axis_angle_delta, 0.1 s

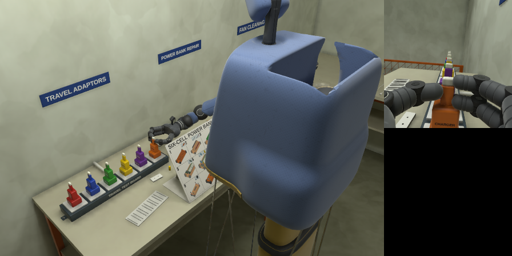R 684 -10 151, -3 100 1, 100 3 2, 12, tips 0 -18 158, 15 16 159, -15 16 159. Base. Camera -470 864 1134, 59 -60 -54, -72 -70 -1

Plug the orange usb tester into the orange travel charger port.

position: 0.0 -0.1 -0.1; rotation: 0.89 0.43 -0.16 0.1; gripper: 1.3; thumb: 0.0 -0.2 0.0; index: 0.0 0.1 0.0; middle: 0.0 0.1 0.0
base: 0.0 0.0 0.0
